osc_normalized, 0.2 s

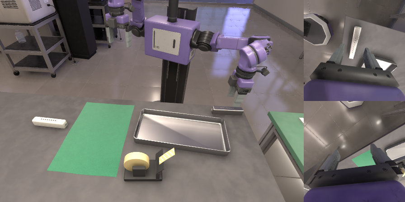R 517 -64 246, 0 0 -100, 0 100 0, 94. L 469 497 88, 0 0 -100, 89 46 0, 60. Base. Camera 1152 461 566, -67 -36 -65, -49 87 1

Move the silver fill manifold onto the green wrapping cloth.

[0.000, 0.000, 0.000, 0.000, 0.000, 0.000, -1.00, 0.000, 0.004, -0.009, 0.000, 0.000, 0.000, -0.28, 0.000, 0.000, 0.000]
